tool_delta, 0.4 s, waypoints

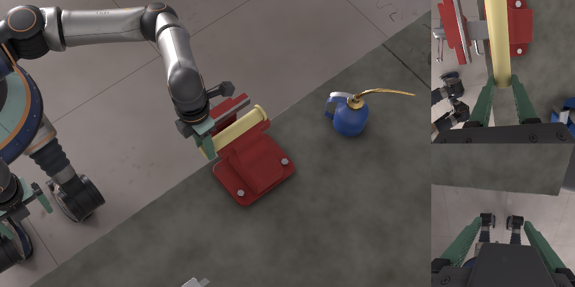R -417 1234 444, 0 100 0, -80 0 -60, 80. L -59 1262 616, 12 99 -10, 60 -15 -79, 30. Camera 2232, -3 90 45, 100 3 0

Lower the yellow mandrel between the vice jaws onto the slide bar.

R500500500 L511452508501499500471
